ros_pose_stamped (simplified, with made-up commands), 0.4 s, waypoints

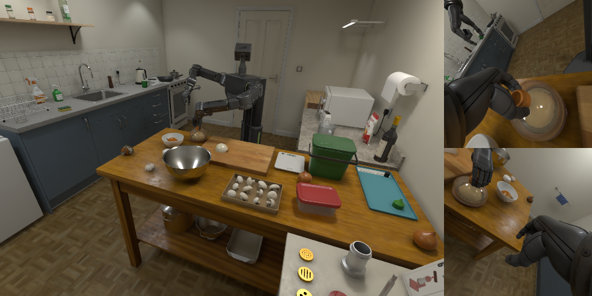R 477 -171 193, 0 0 -100, 87 50 1, 26, tips 13 13 105, 12 65 105, 5 36 62, -9 34 55, -18 32 50. L 517 118 98, -1 -1 -100, 25 97 -2, 38, tips 11 -13 104, 17 -62 105, 3 -64 105, -11 -58 102, -23 -58 92. Base. Camera 1203 1442 693, -50 -74 -46, -84 55 3
right_pose: {position: {x: 0.4770, y: -0.1710, z: 0.1931}, orientation: {x: 0.502, y: 0.865, z: 0.003, w: 0.000}}
right_gripper: {position: 0.0255}
right_thumb: {thumb_x: 0.0125, thumb_y: 0.0128, thumb_z: 0.1047}
right_index: {index_x: 0.0125, index_y: 0.0655, index_z: 0.1052}
right_middle: {middle_x: 0.0055, middle_y: 0.0363, middle_z: 0.0625}
right_ring: {ring_x: -0.0087, ring_y: 0.0339, ring_z: 0.0553}
right_little: {little_x: -0.0181, little_y: 0.0324, little_z: 0.0504}
left_pose: {position: {x: 0.5168, y: 0.1178, z: 0.0977}, orientation: {x: -0.126, y: -0.992, z: 0.007, w: 0.004}}
left_gripper: {position: 0.0375}
left_thumb: {thumb_x: 0.0112, thumb_y: -0.0131, thumb_z: 0.1042}
left_index: {index_x: 0.0170, index_y: -0.0624, index_z: 0.1052}
left_middle: {middle_x: 0.0031, middle_y: -0.0641, middle_z: 0.1054}
left_ring: {ring_x: -0.0108, ring_y: -0.0577, ring_z: 0.1022}
left_little: {little_x: -0.0234, little_y: -0.0578, little_z: 0.0918}
base: {forward: 0.0000, left: 0.0000, turn_left: 0.000}

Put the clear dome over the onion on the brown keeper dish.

right_pose: {position: {x: 0.4769, y: -0.1707, z: 0.1932}, orientation: {x: 0.501, y: 0.865, z: 0.003, w: 0.001}}
right_gripper: {position: 0.0253}
right_thumb: {thumb_x: 0.0126, thumb_y: 0.0124, thumb_z: 0.1044}
right_index: {index_x: 0.0125, index_y: 0.0653, index_z: 0.1052}
right_middle: {middle_x: 0.0055, middle_y: 0.0363, middle_z: 0.0626}
right_ring: {ring_x: -0.0088, ring_y: 0.0340, ring_z: 0.0546}
right_little: {little_x: -0.0177, little_y: 0.0329, little_z: 0.0501}
left_pose: {position: {x: 0.5159, y: 0.1175, z: 0.0973}, orientation: {x: -0.126, y: -0.992, z: 0.008, w: 0.006}}
left_gripper: {position: 0.0511}
left_thumb: {thumb_x: 0.0122, thumb_y: -0.0068, thumb_z: 0.1043}
left_index: {index_x: 0.0170, index_y: -0.0684, index_z: 0.1052}
left_middle: {middle_x: 0.0031, middle_y: -0.0703, middle_z: 0.1054}
left_ring: {ring_x: -0.0108, ring_y: -0.0701, ring_z: 0.1022}
left_little: {little_x: -0.0225, little_y: -0.0697, little_z: 0.0918}
